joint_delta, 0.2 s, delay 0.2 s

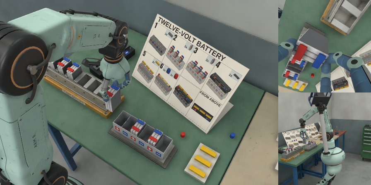R joints -7 0 119 -1 53 7, 363 48 204, 1 1 -100, 100 2 1, 35, tips 0 -59 146, 5 6 144, -6 6 144. Torso joints 280. Base. Camera -59 -336 938, 49 34 -80, 57 -82 1

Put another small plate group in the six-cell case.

R566497538505468432485t500531496i485480484m515481485 B500500500
